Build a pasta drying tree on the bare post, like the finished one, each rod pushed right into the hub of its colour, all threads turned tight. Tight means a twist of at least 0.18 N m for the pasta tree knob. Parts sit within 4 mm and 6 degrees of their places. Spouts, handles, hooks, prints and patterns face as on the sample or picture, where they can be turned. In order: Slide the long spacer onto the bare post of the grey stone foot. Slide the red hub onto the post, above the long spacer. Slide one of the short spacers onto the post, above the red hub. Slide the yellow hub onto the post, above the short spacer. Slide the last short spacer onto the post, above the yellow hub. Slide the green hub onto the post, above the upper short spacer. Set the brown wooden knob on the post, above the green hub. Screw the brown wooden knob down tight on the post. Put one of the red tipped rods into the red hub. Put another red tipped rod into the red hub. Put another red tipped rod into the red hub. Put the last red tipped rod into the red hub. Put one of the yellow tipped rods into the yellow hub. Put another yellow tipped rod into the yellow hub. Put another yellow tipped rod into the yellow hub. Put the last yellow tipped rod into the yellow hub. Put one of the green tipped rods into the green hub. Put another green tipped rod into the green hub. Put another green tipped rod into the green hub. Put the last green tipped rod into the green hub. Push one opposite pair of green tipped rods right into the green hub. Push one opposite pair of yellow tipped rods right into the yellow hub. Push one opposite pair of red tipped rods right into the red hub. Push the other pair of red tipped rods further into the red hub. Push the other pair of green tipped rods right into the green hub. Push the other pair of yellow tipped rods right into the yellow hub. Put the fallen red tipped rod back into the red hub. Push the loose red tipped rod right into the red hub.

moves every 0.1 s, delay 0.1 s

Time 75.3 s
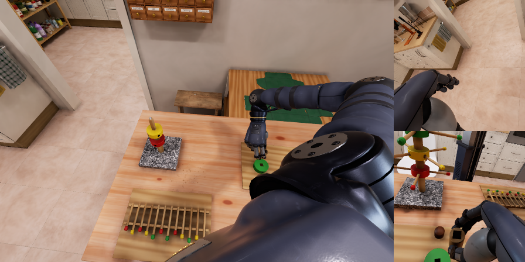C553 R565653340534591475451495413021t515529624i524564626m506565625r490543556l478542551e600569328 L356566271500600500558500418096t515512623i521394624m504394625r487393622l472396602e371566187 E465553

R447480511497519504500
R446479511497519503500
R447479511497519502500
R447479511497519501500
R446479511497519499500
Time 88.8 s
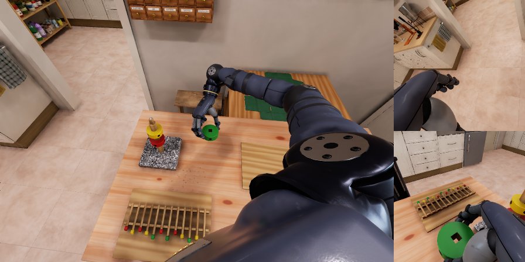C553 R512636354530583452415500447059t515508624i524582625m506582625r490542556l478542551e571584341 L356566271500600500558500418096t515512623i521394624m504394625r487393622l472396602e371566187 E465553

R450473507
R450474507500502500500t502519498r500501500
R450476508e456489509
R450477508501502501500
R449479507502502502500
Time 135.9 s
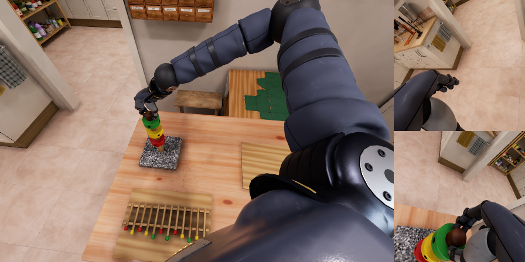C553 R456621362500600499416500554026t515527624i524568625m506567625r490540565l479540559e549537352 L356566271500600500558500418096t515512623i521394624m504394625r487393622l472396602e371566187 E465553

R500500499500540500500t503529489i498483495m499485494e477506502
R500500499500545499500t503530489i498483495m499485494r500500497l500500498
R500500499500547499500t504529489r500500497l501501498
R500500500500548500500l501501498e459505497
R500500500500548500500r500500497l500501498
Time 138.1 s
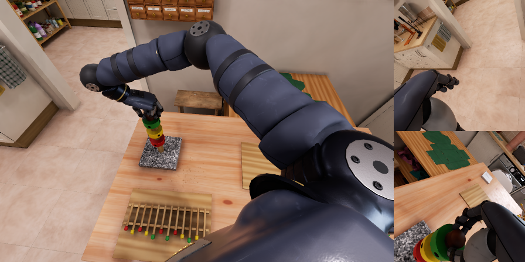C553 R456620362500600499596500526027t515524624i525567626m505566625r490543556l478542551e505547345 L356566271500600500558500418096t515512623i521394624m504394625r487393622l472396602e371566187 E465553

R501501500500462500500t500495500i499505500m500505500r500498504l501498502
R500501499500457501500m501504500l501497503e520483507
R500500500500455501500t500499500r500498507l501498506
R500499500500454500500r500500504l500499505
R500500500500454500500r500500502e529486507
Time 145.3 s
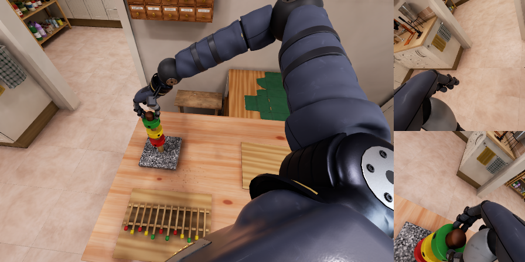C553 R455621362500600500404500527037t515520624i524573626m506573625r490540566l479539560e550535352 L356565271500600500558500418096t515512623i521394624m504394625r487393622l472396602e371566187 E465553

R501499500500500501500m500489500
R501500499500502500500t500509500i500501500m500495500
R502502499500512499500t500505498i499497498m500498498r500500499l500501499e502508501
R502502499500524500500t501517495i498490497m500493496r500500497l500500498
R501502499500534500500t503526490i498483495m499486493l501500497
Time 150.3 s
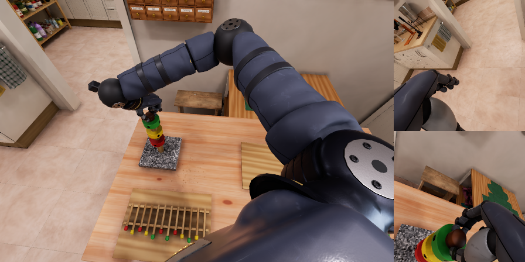C553 R455621362499600500546500589022t511527624i525564625m506565625r490540560l479539555e519549351 L356566271500600500558500418096t515512623i521394624m504394625r487393622l472396602e371566187 E465553

R501502499499515500500t512531488i496485495m498483493r500501497l500501498
Rt514529489i497485495r500501498l500501498
Rm498483493
Rt514529489i497485495r500501499l500501499
Rt511522493i497489496m500488495
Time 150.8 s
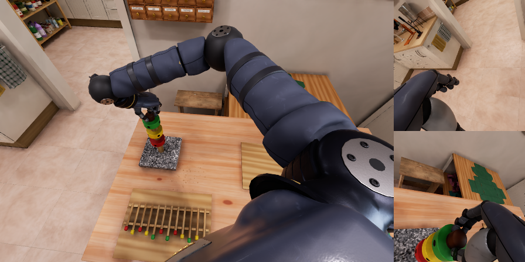C553 R455621362500600500565500576022t509527623i525564625m506566625r490541557l478541552e515551349 L356566271500600500558500418096t515512623i521394624m504394625r487393622l472396602e371566187 E465553

R500501499t503508499i499496499m501496499
Rt499499500i500501500m501501500r500499501l500499501
R501500500t499498500i499502500m500502500
R500499500t500497500i499503500m500503500
R500494500t500496500i500503500m500504500
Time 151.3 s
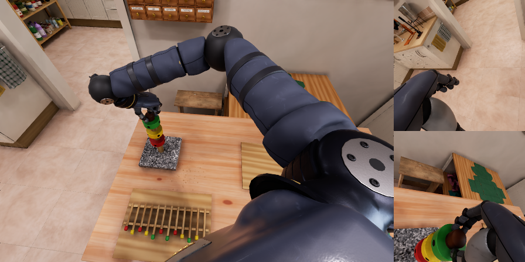C553 R455621362500600500565501576026t509525624i526566626m506567625r490541557l478540552e515551349 L356566271500600500558500418096t515512623i521394624m504394625r487393622l472396602e371566187 E465553

R500488500t503492500i499510500m500509500r500500502l500500502
R501481500t504494500i499508500m500506500r500501504l501500503e501486500
R501478499t504496501i499505500r500499505e500479499
R500482500l501498503e501482499
R500489500t502500500r500498503l501498503e500489499
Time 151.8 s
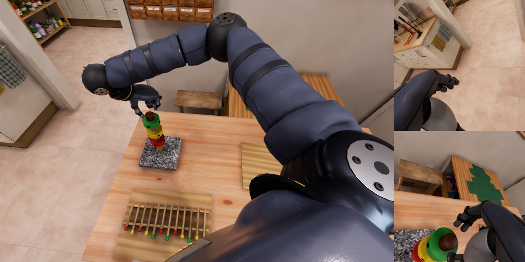C553 R455612362500600500565501576043t513517624i524576626m506575625r490540562l479540555e516545349 L356566271500600500558500418096t515512623i521394624m504394625r487393622l472396602e371566187 E465553

R500495500m501500500r500500502e499493499
R500498500t501501500r500500502l500500502
hold
Rr500500502
R500499500l500501501
R499493500496501503500
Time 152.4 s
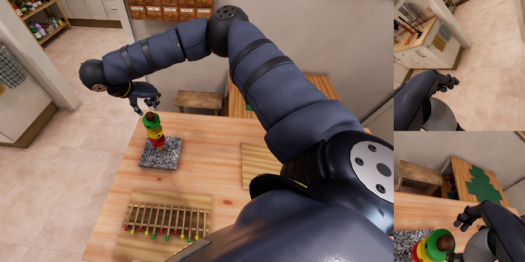C553 R455611362500600499565501576042t515518625i524576626m507575625r491540566l479538559e516542349 L356566271500600500558500418096t515512623i521394624m504394625r487393622l472396602e371566187 E465553

R498487500491502506500
R496485500485502509500
R495486500479502512500
R494487500477503514500
R494490499477503514500
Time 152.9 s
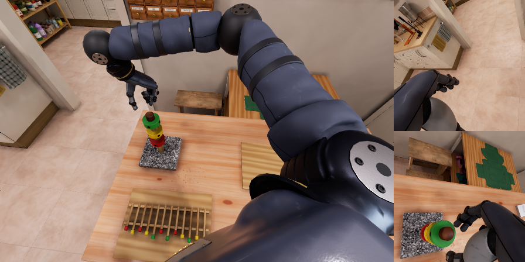C553 R453604361483595474565530569042t515518625i524576626m507575625r491540566l479539559e522542351 L356566271500600500558500418096t515512623i521394624m504394625r487393622l472396602e371566187 E465553

R494492498477503514500
R494492497477503514500
R494493497477502514500e511513503
R494493497477502514500e510513502 Le500500500
R494493496477503513500
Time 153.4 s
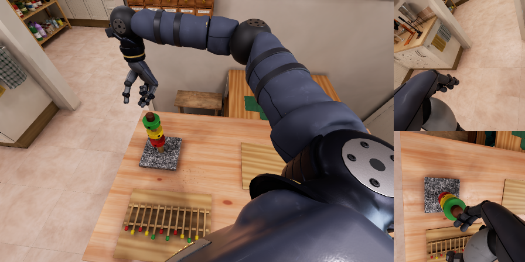C553 R448599358459567439555572543042t515518625i524576626m507575625r491540566l479539559e531550353 L356567271500600500558500418096t515512623i521394624m504394625r487393622l472396602e371567186 E465553

R493493494477503513500
R492492493477503512500
R493492491477504512500
R493491490477504512500
R495492492479504511500
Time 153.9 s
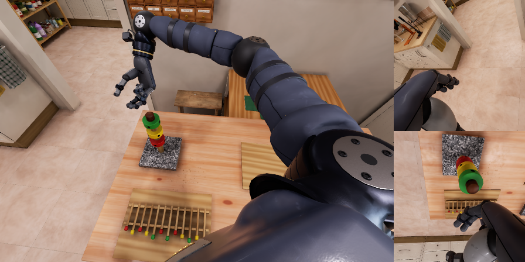C553 R443592353443524422536593502042t515518625i524576626m507575625r491540566l479539559e533558353 L356566271500600500558500418096t515512623i521394624m504394625r487393622l472396602e371566187 E465553

R497495494484503508500
R498497497490501505500
R499498499496500503500
R499500499499500501500
hold
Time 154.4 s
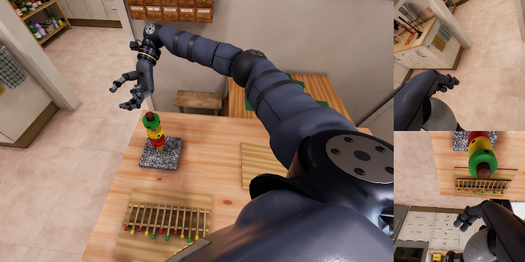C553 R442589351439500421525595481042t515518625i524576626m507575625r491540566l479539559e534566352 L356566271500600500558500418096t515512623i521394624m504394625r487393622l472396602e371566187 E465553

hold
R501500500
B500500494
B501500482
B502500468
R502500502 L502500503 B502500457
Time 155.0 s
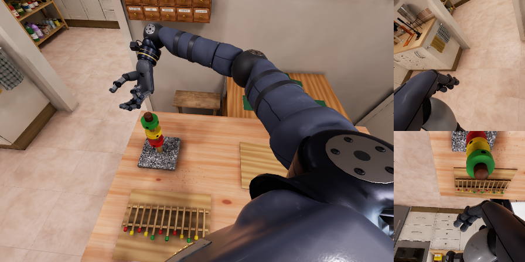C553 R442589351439501421525595481042t515518625i524576626m507575625r491540566l479539559e535566353 L356566271500600500558500418096t515512623i521394624m504394625r487393622l472396602e372566187 E465553

B502500448
B503500439
L501499500 B504500433
R501500500 B504500428
B503500426
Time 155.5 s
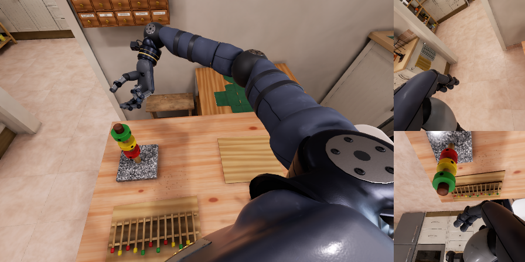C553 R442589351439501421525595481042t515518625i524576626m507575625r491540566l479539559e534566352 L357566271500600500558500418096t515512623i521394624m504394625r487393622l472396602e371566187 E465553

L501500501 B503500425
B504500427
B504500430
B503500437
B502500445
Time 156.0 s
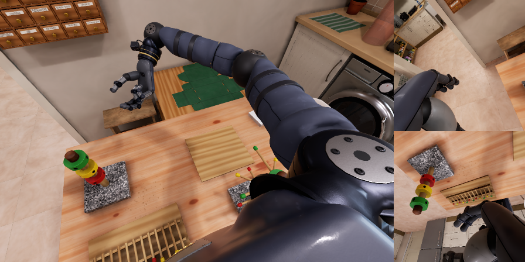C553 R442589351439500421525595481042t515518625i524576626m507575625r491540566l479539559e534566352 L357566271500600500558500418096t515512623i521394624m504394625r487393622l472396602e371566187 E465553

L500499498 B502500455
B502500465
R499499499 L499500498 B501500477
B500500490
R498499498 L499500497
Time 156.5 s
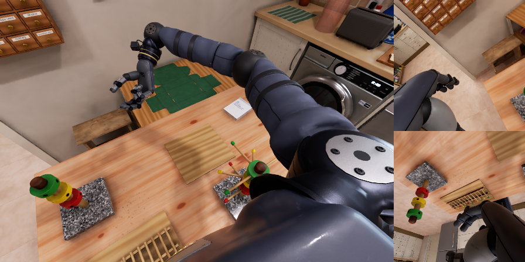C553 R442589351439500421525595481042t515518625i524576626m507575625r491540566l479539559e535566352 L356566271500600500558500418096t515512623i521394624m504394625r487393622l472396602e371566188 E465553

hold
hold
hold
hold
E504501
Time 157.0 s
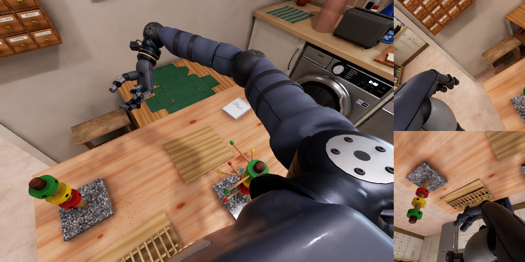C553 R442589351439501421525595481042t515518625i524576626m507575625r491540566l479539559e534566352 L356566271500600500558500418096t515512623i521394624m504394625r487393622l472396602e371566187 E465553

E522502
E550504
E583507
E613509
E635511
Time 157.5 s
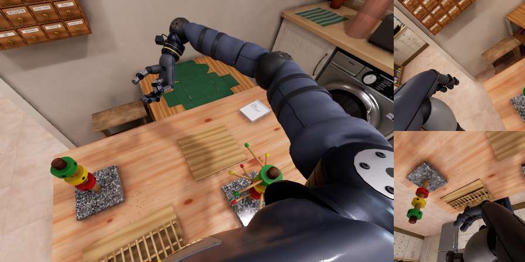C554 R463589360426501433521595477042t515518625i524576626m507575625r491540566l479539559e554566344 L365566296500600500542500409096t515512623i521394624m504394625r487393622l472396602e365566210 E475554

E648512
E649512
E640511
E621509
E592507
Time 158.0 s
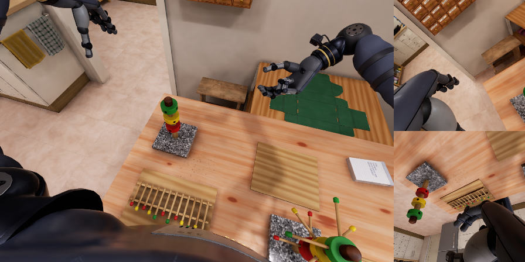C557 R551588355400501496502595469042t515518625i524576626m507575625r491540566l479539559e612565284 L435565368500600500474500403096t515512623i521394624m504394625r487393622l472396602e380565303 E514557

E557504
hold
hold
hold
hold
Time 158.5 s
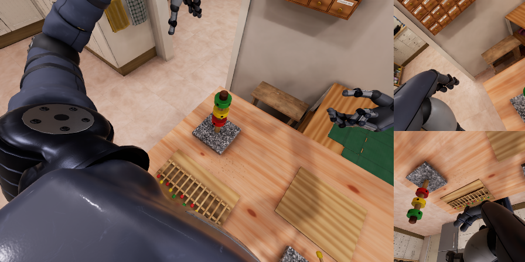C559 R594587325407500536489595471042t515518625i524576626m507575625r491540566l479539559e621564236 L492565383500600500438500421096t515512623i521394624m504394625r487393622l472396602e416565345 E538559

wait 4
Li501500500r500516501l500505502
Li502500500m501500500r500543492l502529507
Li502500500m502500500r502562465l506558491
Lr503548448l507558463
Ll505532455
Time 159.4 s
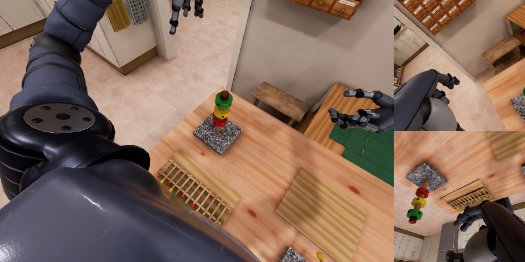C559 R594587324407500536489595471042t515518625i524576626m507575625r491540566l479539559e621564236 L493565383500600500438500421096t515512623i522395624m505394625r487425619l473415608e417565345 E538559

Lr501503480l501507467
Lr500500495
Lt500498501i501504501m500502500r500499496l500500495
L499508495500501500500t500489501i501514501m500511500
L498519489500504500500t500489501i500514501m500512500
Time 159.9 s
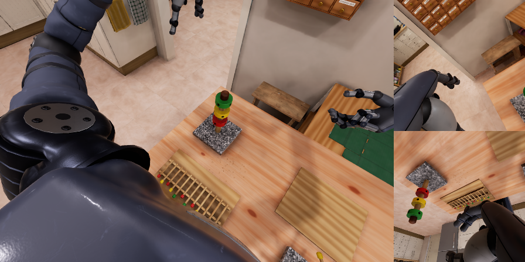C559 R594587324407500536489595471042t515518625i524576626m507575625r491540566l479539559e621564236 L493565383500600500438500421096t515512623i523395624m506394625r490460569l479461561e417565345 E538559

L497532482499511499500t500487500i500511500m500512500r500500499
L496542476497519499500t500488500i500511500m500512500
L496546472495523500500t500487500i500511500m500512500
L497547470493524501500t500485500i500511500m500512500
L497547469492523501500t500488500i500512500m500512500e480450483
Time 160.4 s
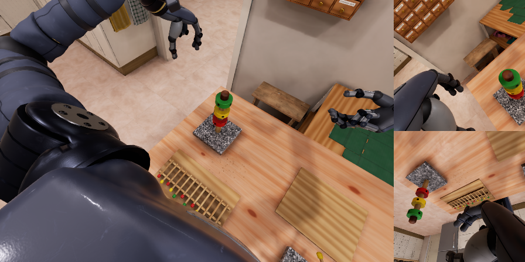C559 R594587324407501536489595471042t515518625i524576626m507575625r491540566l479539559e622564236 L491583373500600496420497440062t515492624i524417626m506414625r490460566l478461560e401559334 E538559

L496546470492522500500t500490500i500512500m500512500
L494545469493521498500t500491500i500513500m500512500
L493545468494521496500t500491500i500512500m500512500
L492544467496520495500t500490500i500506500m500511500
L491543466498520493500t500491500i500504500m500505500
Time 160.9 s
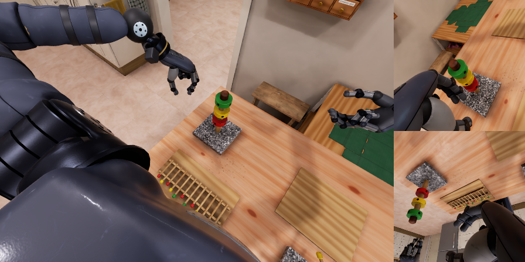C558 R594587324407500536489595471042t515518625i524576626m507575625r491540566l479539559e621564236 L488609355496599484403493479026t515476624i524436626m506433626r490460566l478461560e395542328 E538559

L491542466500519492500t500496500m500503500
L492541467502519492500
L492540466503519492500t500497499i499503499m500504499r500500499
L491540466504519492500t500498500i500500499m500501500
L490541466504519492500
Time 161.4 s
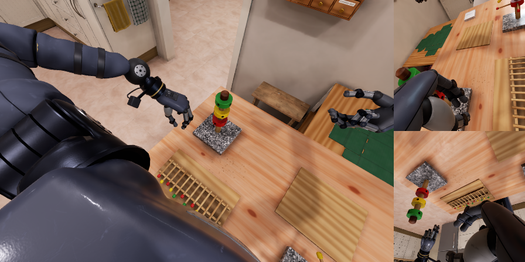C559 R594587324407500536489595471042t515518625i524576626m507575625r491540566l479539559e621564236 L484632336504599484401506515013t515468624i524440626m506440625r490460566l478461560e395545328 E538559

L490543467504518493500
L490544466504518493500
L490544466504517494500r500500501
L491544468503516495500
L492545471502515496500
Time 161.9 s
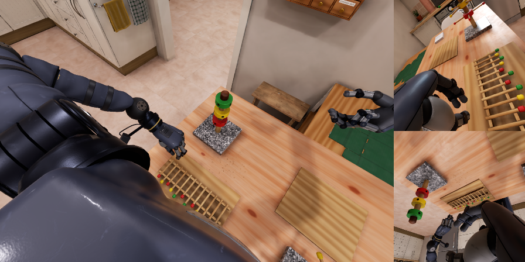C559 R594587324407501536489595471042t515518625i524576626m507575625r491540566l479539559e622564236 L479656317513598488414517547011t515466624i524439625m506440625r490460566l478461560e396560328 E538559

L493541477502511498500
L495535484501507499500
L497525491
L499515497
L500506500
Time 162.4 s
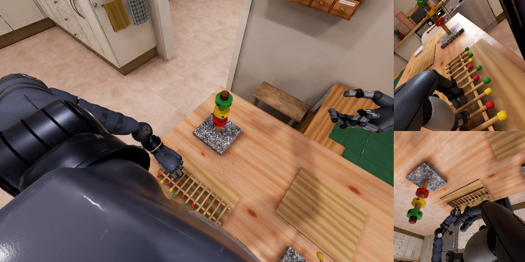C559 R594587324407501536489595471042t515518625i524576626m507575625r491540566l479539559e622564236 L475675307515598488424519562012t515466625i524439625m506440625r490460566l478461560e398577324 E538559

L500501500
hold
hold
L500502500
L499505500
L499507500500501501500
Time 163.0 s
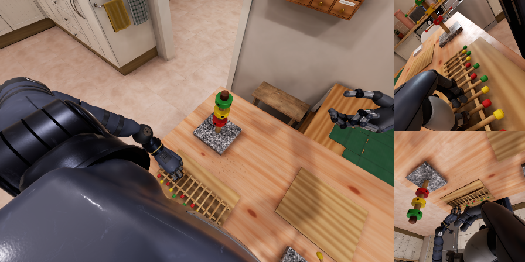C559 R594587324407500536489595471042t515518625i524576626m507575625r491540566l479539559e621564236 L475678306515598488424519562012t515466625i524439625m506440625r490460566l478461560e398579324 E538559

L499508500
L500509501
L500509501
L500506500
L499504500
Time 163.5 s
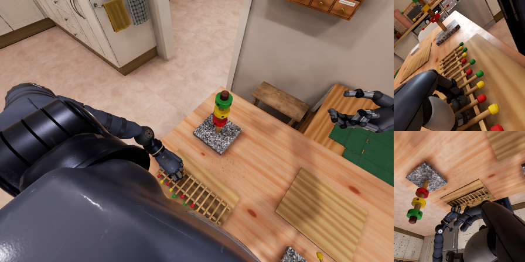C559 R594587324407501536489595471042t515518625i524576626m507575625r491540566l479539559e621564236 L475683306514598488424519563012t515466625i524439625m506440625r490460566l478461560e399583323 E538559

L500502500
hold
Lt499502500
hold
hold
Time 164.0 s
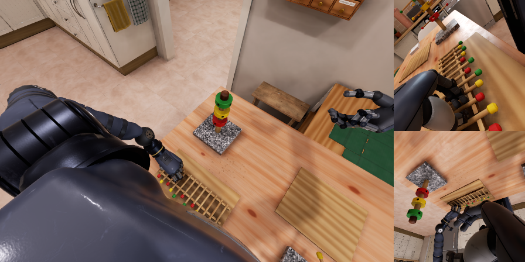C558 R594587324407500536489595471042t515518625i524576626m507575625r491540566l479539559e621564236 L475684306514598488424518563010t515465624i524439625m506440625r490460566l478461560e399583323 E538559

Lt500498501i500503501m500504500
L500500500499499499500t500497501m500505500
Lt500496500i500505500m500506500
Lt500496500i500507500m500503500
Lt500499499m500500499
